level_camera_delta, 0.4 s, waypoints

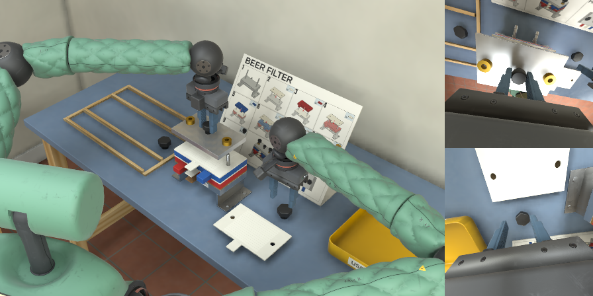R 143 1053 1088, 0 100 0, -77 0 63, 48. L -53 933 1248, 0 100 0, 73 0 -68, 29. Camera 1145, -1 63 78, 100 1 0

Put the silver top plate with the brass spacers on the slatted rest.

R457439414500507500488 L437505641500500500488
